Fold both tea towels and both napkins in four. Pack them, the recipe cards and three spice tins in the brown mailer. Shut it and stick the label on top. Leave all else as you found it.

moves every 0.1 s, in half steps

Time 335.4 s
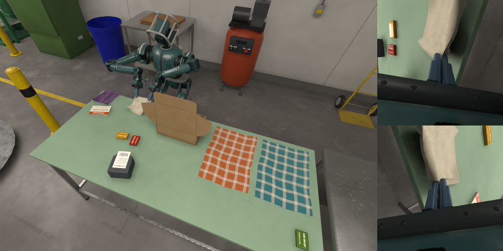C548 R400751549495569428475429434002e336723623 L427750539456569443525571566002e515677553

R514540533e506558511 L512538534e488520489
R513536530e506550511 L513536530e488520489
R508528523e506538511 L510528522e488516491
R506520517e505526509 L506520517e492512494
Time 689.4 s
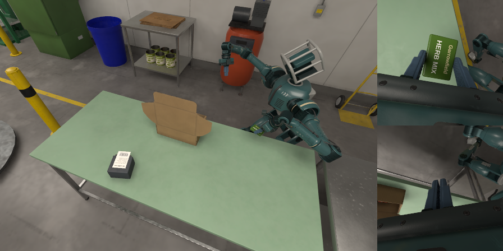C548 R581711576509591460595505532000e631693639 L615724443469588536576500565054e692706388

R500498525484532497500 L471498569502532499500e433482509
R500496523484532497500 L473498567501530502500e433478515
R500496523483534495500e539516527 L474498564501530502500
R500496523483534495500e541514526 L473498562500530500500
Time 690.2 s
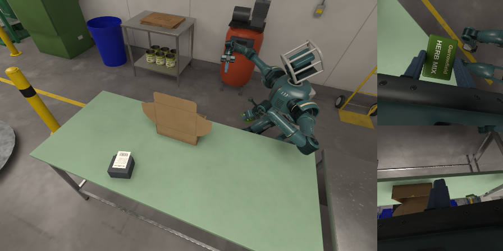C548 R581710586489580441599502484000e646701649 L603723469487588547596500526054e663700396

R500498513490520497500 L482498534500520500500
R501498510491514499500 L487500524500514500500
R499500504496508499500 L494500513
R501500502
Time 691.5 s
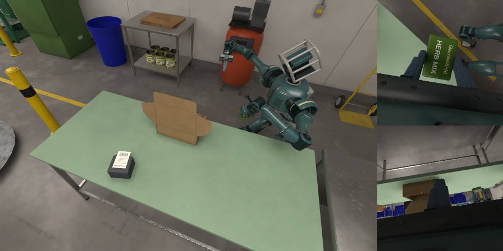C548 R577709588484577438597500476000e645703653 L599723476491588547598500519054e657699402

B508484515
B508482516
B509480518
B511478520
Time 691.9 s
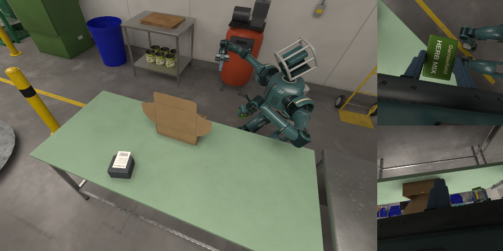C548 R569709589488577437598500480000e634703657 L597723478488588547597500524054e658699407

B512477522
B513475524
B514473526
B515471528
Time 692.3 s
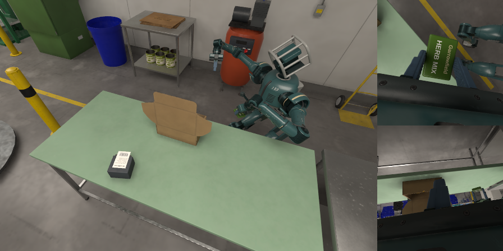C548 R557709589492577436599500487000e618703661 L593723480485588546595500531054e659699413

B515469529
B516468530
B517467531
B518465533
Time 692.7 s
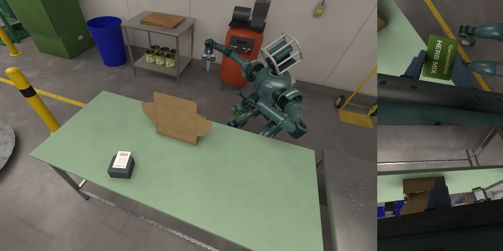C548 R543710588498577436600500496000e598703666 L588723483481588544592500539054e660699422

B519464534
B519463535
B520462536
B520461537
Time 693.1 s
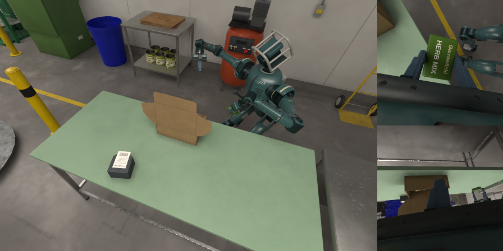C548 R526709586504577436600500507000e573703668 L582723486476588542588500548054e660699432

B521460538
B521460538
B521459538
B521459539
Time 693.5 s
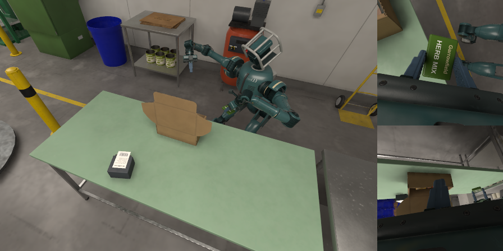C548 R508710581511577437598500517000e546703668 L575723488472588539582500558054e658699443

B522458540
B522458540
B522458539
B521459539
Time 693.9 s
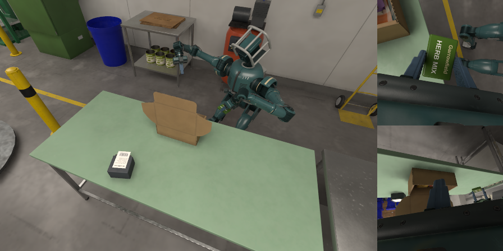C548 R491710575519577438596500529000e519703665 L568723489468588536575500567054e656699455

B521459539
B522459539
R500500500 B522459539
B521459538
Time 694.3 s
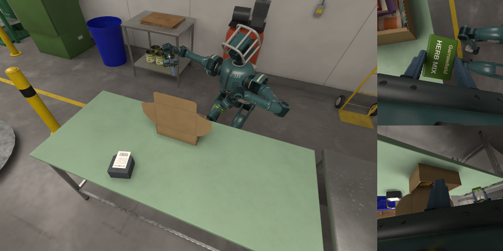C548 R474710566525577441592500539000e492703659 L561723490464588532567500575054e652699465

B520460538
B520461537
B520463536
B519464534
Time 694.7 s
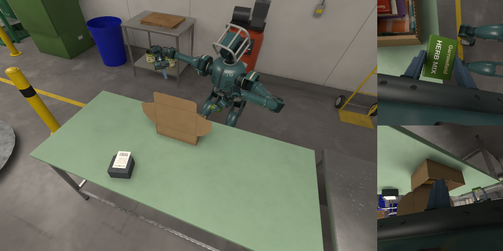C548 R460710556532577444587500549000e467703651 L554723489461588528558500581054e647699475

B518465533
B517466532
B517467531
B516468530
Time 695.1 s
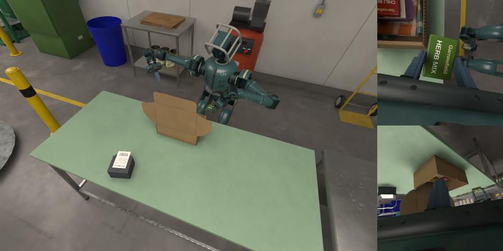C548 R449710546537577447582500557000e447703641 L548723489458588524551500586054e642699483

B515470528
B514472527
B513474525
B513475523
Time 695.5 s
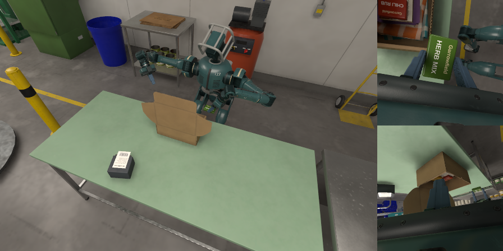C548 R440710538540577450578500563000e430703632 L544723488456588521544500590054e638699489

B512477521
B510479520
B509481518
B508483516
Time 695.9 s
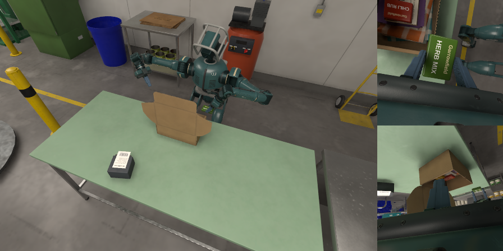C548 R434709531543577452574500567000e418703624 L540723487455588519539500592054e634699494

B507485514
B506487512
B505490509
B504492507
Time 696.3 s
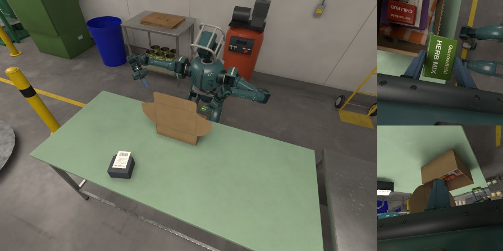C548 R430710527545577454572500569000e411703619 L538723486455588517536500593054e631699497

B503494505
B502497503
hold
hold
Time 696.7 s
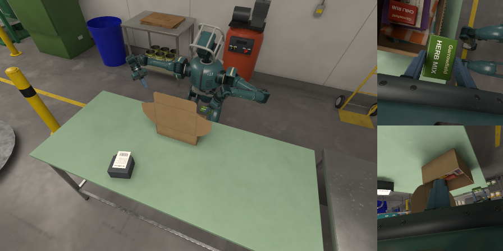C548 R430710526545577454572500570000e409703617 L538723486455588517535500594054e630699497

hold
hold
hold
L477500500
L451500498
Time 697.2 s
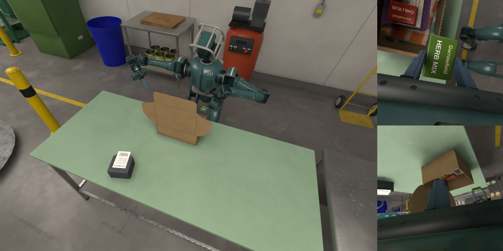C548 R430709526545577454572500570000e409703617 L536723486455587517535500594054e629699496

L424502495
L411502493
L406504497e419488475
L408506498e419484482
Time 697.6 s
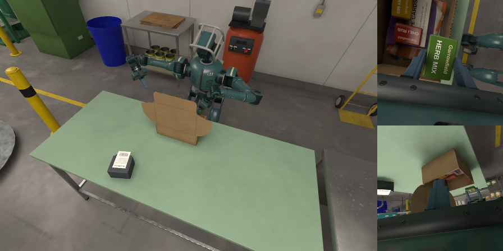C548 R430710526545577454572500570000e409703617 L519724485455588517535500594054e614697491

L415506498
L418506497
L423510499501500502500
L426516501
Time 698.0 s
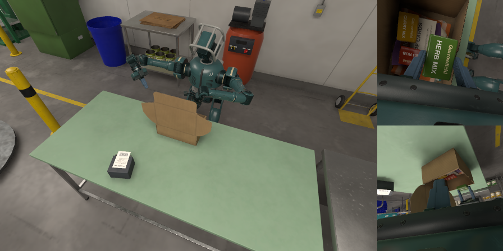C548 R430710526545577454572500570000e409703617 L502725484455588517535500593054e598696488

L429530502
L431544503
L446556504e458518500
L463560503
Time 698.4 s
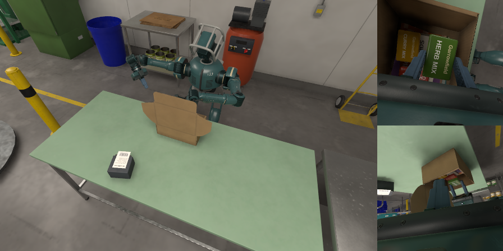C548 R430710526545577454572500570000e409703617 L488734485455588517536500593054e585699488

L482552502
L492540503
L498522501
hold
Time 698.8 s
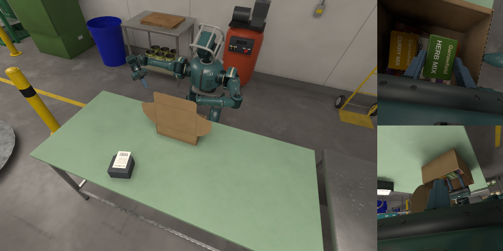C548 R430710526545577454572500570000e409703617 L485743485455587517535500594054e584703487

hold
hold
L501504497
L500512494
L499516492
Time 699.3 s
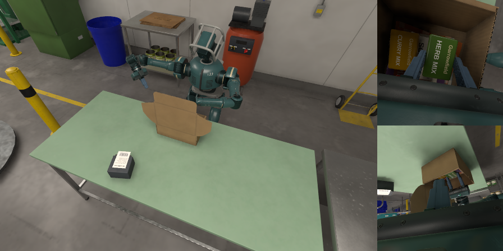C548 R430710526545577454572500570000e409703617 L485744484455587517535500594054e584704487

L499514492
L499508496
hold
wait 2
L502502499
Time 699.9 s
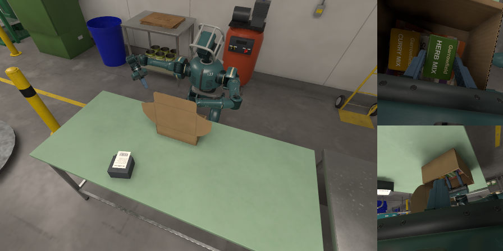C548 R430710526545577454572500570000e409703617 L485746484455587517535500594054e583705487

L500506500
L500508500
L500510500
L500510500
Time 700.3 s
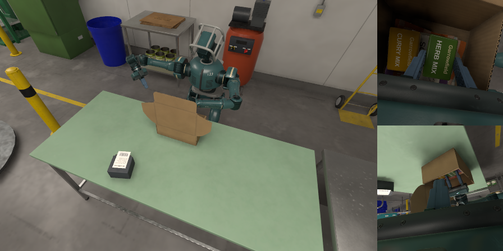C548 R430710526545577454572500570000e409703617 L485747484455588517535500594054e584706487

L500510500
L500508500
L500506500
L500506500
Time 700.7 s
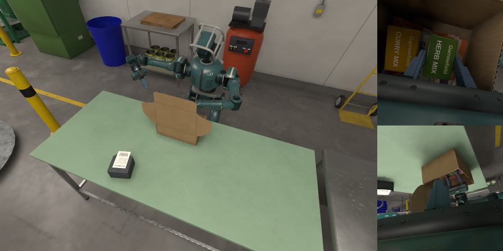C548 R430710526545577454572500570000e409703617 L485749484455587517535500594054e584707487

L500508500
L500508500
L500508500
L500500500
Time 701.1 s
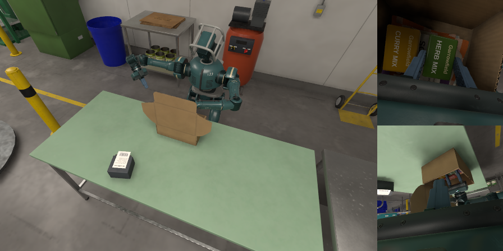C548 R430709526545577454572500570000e409703617 L485751483455587517535500594054e584708487

hold
hold
hold
hold
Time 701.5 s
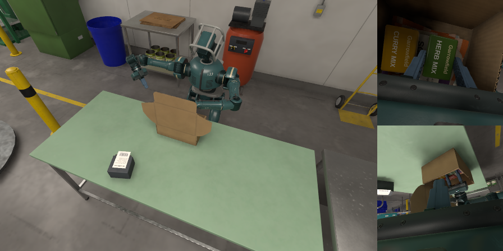C548 R430710526545577454572500570000e409703617 L485750483455587517535500594054e584707487

hold
hold
L500500500500500500510
L500500500500500500506
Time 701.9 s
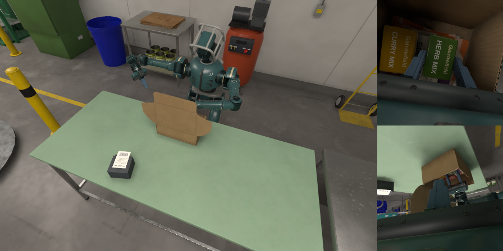C548 R430710526545577454572500570000e409703617 L485750484455587517535500594056e584708487

hold
hold
hold
hold
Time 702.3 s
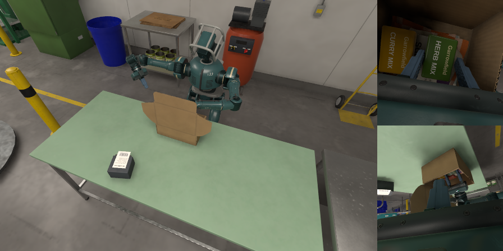C548 R430710526545577454572500570000e409703617 L485750484455587517535500594060e584708487

hold
hold
L504480501
L510460499
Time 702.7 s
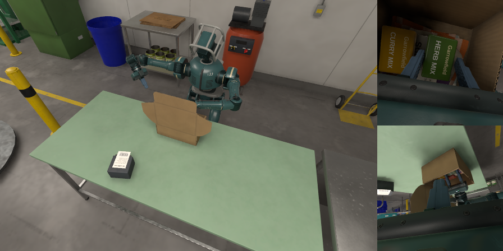C548 R430710526545577454572500570000e409703617 L485749484455587517535500594060e584707487

L518438496501498502500
L528426494501496504500
L537420491502492506500
L545422489503488508460e554468502
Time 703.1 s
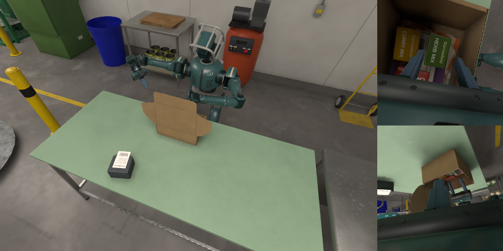C548 R430710526545577454572500570000e409703617 L491735482452586516532500595060e589702487

L551436488504486511460e563474503
L554448485503484514460
L559456481504480518460
L562458478503476520462
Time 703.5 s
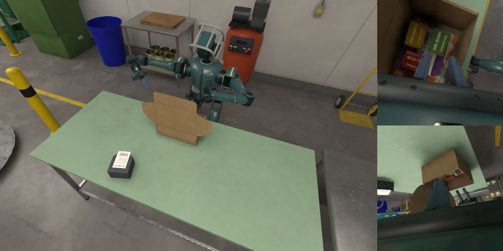C548 R430710526545577454572500570000e409704617 L502723479442580511521501598029e604699488

L568464476504474522500
L573470472504474522500
L573478472503476520500
L567482474502480518500e584516534
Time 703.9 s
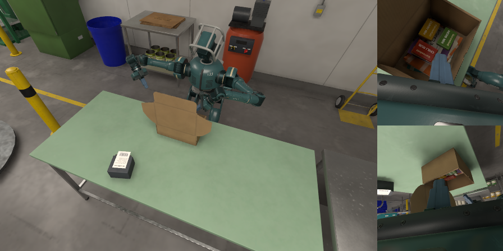C548 R430709526545577454572500570000e409704617 L517716474429570501502501600000e624702493

L554488479501484515500e564510531
L541494484501488510500e545506525
L522498490502494506500e524508513
hold
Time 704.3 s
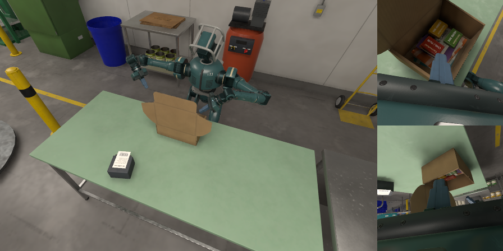C548 R430709526545577454572500570000e409704617 L526714471423564495493500600000e634704499

hold
hold
L519502489
L542502475
